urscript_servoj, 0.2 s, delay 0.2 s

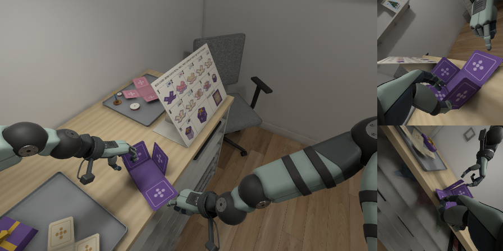R joints 109 18 50 133 13 33 -70, 331 46 27, 10 10 -99, 34 93 13, 0, tips 28 66 79, 25 92 102, 5 34 54, -8 31 49. L joints 139 77 42 128 45 -3 -82, 421 252 107, 2 -2 -100, -74 68 -2, 34, tips 13 -17 104, 20 -65 105, 5 -63 105, -8 -34 56. Torso joints 735. Base. Camera 134 12 610, 69 8 -72, 12 -99 0
servoj([1.9006, 0.3105, 0.8709, 2.3189, 0.2246, 0.5732, -1.2203]) # right
rq_move(255) # right
set_thumb([0.028, 0.066, 0.079]) # right
set_index([0.025, 0.092, 0.102]) # right
set_middle([0.005, 0.034, 0.054]) # right
set_ring([-0.008, 0.031, 0.049]) # right
servoj([2.4268, 1.3391, 0.7256, 2.2303, 0.7924, -0.0587, -1.4266]) # left
rq_move(147) # left
set_thumb([0.013, -0.017, 0.104]) # left
set_index([0.020, -0.065, 0.105]) # left
set_middle([0.005, -0.063, 0.105]) # left
set_ring([-0.008, -0.034, 0.056]) # left
set_torso([0.735])
set_base([0.000, 0.000, 0.0000])

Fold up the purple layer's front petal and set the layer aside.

set_thumb([0.027, 0.065, 0.079]) # right
set_index([0.024, 0.091, 0.102]) # right
set_middle([0.005, 0.033, 0.054]) # right
set_ring([-0.008, 0.032, 0.050]) # right
servoj([2.4085, 1.3403, 0.7147, 2.2290, 0.7736, -0.0437, -1.4402]) # left
rq_move(181) # left
set_thumb([0.013, -0.021, 0.104]) # left
set_index([0.019, -0.058, 0.105]) # left
set_middle([0.005, -0.055, 0.105]) # left
set_ring([-0.008, -0.034, 0.055]) # left
set_base([0.000, 0.000, -0.0001])
